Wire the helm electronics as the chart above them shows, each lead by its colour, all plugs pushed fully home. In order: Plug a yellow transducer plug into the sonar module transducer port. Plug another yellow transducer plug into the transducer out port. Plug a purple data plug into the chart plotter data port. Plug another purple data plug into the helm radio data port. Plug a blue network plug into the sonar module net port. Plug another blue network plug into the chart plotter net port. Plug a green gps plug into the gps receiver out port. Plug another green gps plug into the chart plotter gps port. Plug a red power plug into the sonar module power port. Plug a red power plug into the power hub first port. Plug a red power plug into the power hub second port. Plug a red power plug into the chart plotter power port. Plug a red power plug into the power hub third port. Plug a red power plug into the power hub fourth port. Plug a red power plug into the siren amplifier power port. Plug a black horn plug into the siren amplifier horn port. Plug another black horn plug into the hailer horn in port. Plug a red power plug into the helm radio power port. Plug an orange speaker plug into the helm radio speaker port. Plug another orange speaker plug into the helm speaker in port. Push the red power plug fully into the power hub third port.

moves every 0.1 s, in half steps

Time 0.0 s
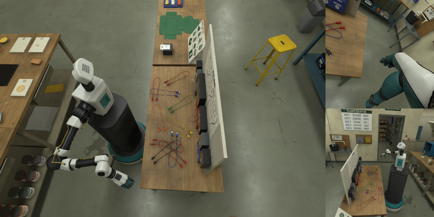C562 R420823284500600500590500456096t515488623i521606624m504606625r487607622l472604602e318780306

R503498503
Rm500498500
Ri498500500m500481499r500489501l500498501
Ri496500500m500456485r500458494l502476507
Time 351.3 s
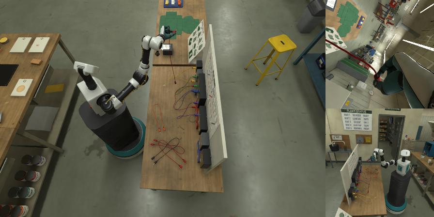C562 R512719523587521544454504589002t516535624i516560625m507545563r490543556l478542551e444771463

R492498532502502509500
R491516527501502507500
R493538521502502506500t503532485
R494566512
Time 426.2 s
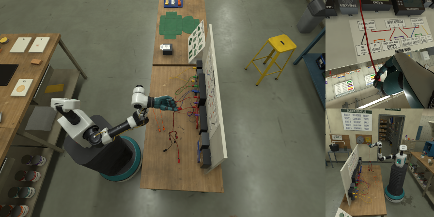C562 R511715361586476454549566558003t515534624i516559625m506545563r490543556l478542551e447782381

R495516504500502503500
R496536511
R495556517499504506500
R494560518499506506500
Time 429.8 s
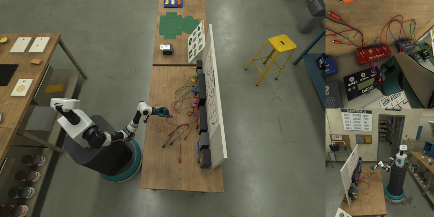C562 R501824401592510462521570568003t515534624i516559625m506545563r490543556l478542551e408854377

hold
hold
hold
R499496498
Rt506534484i507467482
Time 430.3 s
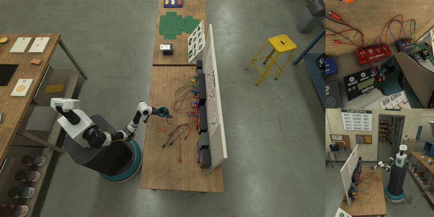C562 R501824401592510462521570568003t515534624i516559625m506545563r490543556l478542551e408854376

hold
hold
B501500499
B507497493
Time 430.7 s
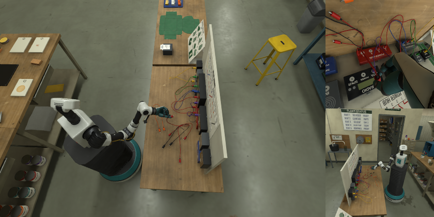C562 R501823401592510462521570568003t516534624i516559625m506545563r490543556l478542551e408854376

B517492483
B528486472
B536482464
B540480460
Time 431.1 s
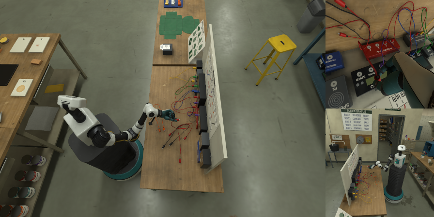C562 R516824391588510454527570566003t516534624i516559625m506545563r490543556l478542551e419854375

B538480461
B532483467
B523489476
B512495487
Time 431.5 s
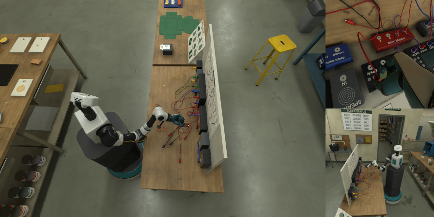C562 R530824381584510447532570564003t516534624i516559625m506545563r490543556l478542551e433854372

hold
hold
hold
hold
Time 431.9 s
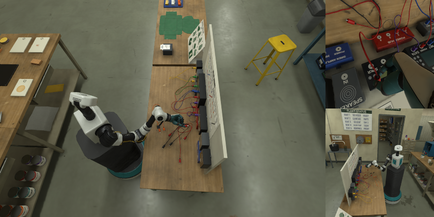C562 R529823380584510447533570564003t516534624i516559625m506545563r490543556l478542551e434854372

hold
hold
hold
hold
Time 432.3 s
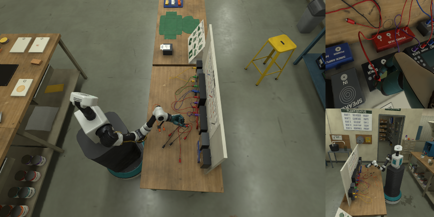C562 R530824380584510447532570564003t516534624i516559625m506545563r490543556l478542551e434854372

hold
hold
R496516527515494503500
R493538555533488507500
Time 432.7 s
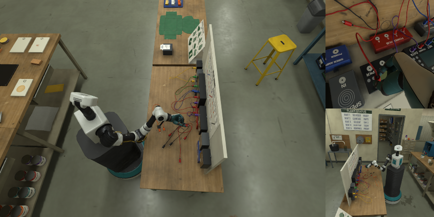C562 R530826383585514449530566569003t516534624i516559625m506545563r490543556l478542551e434854372

R490556577546482509500
R491564584552482510500
R496570588553480512500
R504576584552482514500
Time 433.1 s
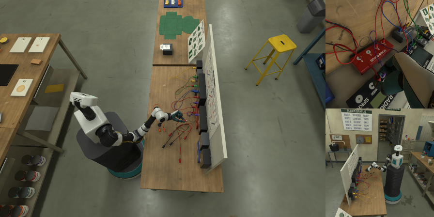C562 R529840401588535469516540590003t516534624i516559625m506545563r490543556l478542551e428858371

R514580578550484514500
R525584572545486515500
R533584566541488513500
R538580557537490511500
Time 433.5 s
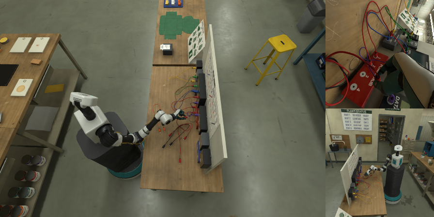C562 R535858416586551489506512599003t516534624i516559625m506545563r490543556l478542551e428859367

R532564543529494510500
R524542527518496506500
R511520514510498502500
hold
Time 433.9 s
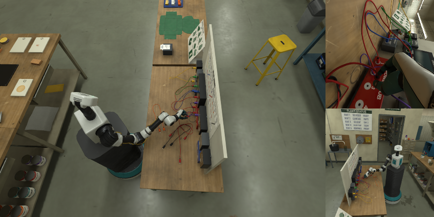C562 R539867421584555497503501600003t516534624i516559625m506545563r490543556l478542551e431858366

hold
hold
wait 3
R498496501
hold
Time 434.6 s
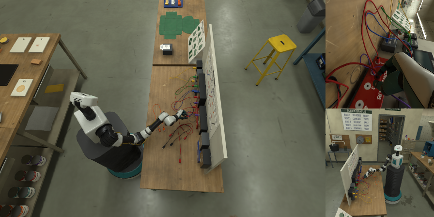C562 R539867421584555497503501600003t516534624i516559625m506545563r490543556l478542551e431858366

R498496501
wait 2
R514514499
R532530498
R544540498
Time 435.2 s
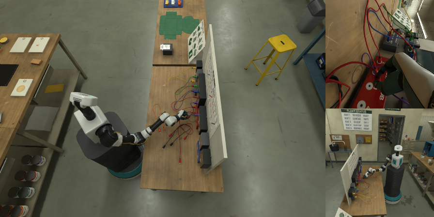C562 R542870421584555497503501600003t516534624i516559625m506545563r490543556l478542551e433857366

R544536498
R534526498502498499500
R520512499t504534484
R507502499t504535483i507466481
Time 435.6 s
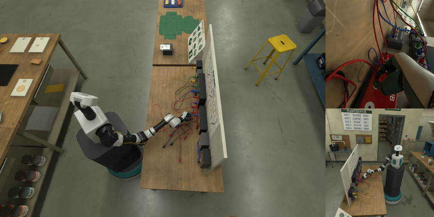C562 R550876420584555498502500600003t516534624i516559625m506545563r490543556l478542551e438854366

R500496500500500500500
hold
hold
R498496501
R503496500500502500500
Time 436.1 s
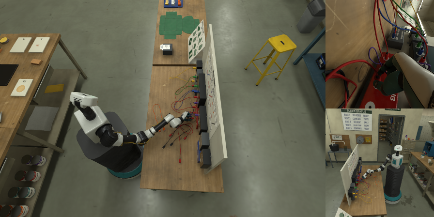C562 R550876420584555498502500600003t515534624i516559625m506545563r490543556l478542551e439853366

R507494502500504500500
R508492501500504500500
R507494502
R507496499
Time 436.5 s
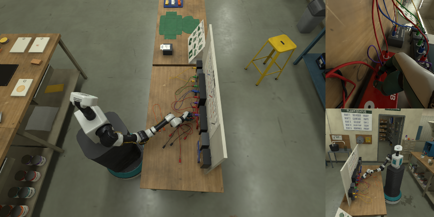C562 R552876420583555496505500600003t515534624i516559625m506545563r490543556l478542551e440852367

R504496499
R504496499
R504496499
R506496501
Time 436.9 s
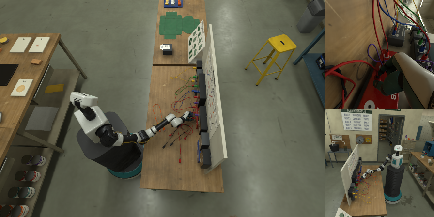C562 R554876420583555496505500600002t516534624i516558625m506545563r490543556l478542551e441851367

R507494499
R507494499
R509494498
R512494498
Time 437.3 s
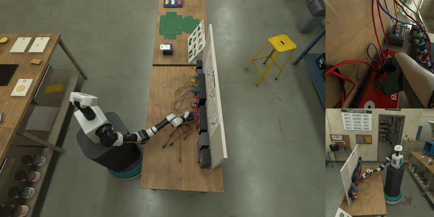C562 R554876421583555496504500600001t516535624i516557625m506545563r490543556l478542551e442850368

R513494497
R513494497
R497496500500500500500
R496494498
